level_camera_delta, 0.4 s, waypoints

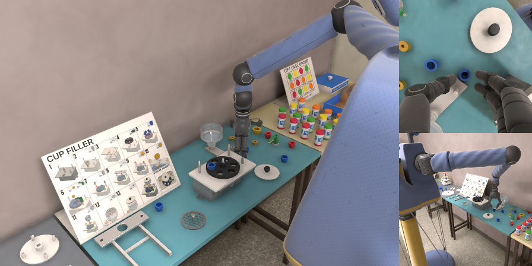R 171 893 1319, 1 100 -1, -13 -1 -99, 40, tips 0 -32 177, 15 30 179, -15 31 178. Base. Camera 961, -1 52 86, 100 1 0

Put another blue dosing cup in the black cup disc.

R499512503501500501497t500502499i500497500m500497499 B500500500
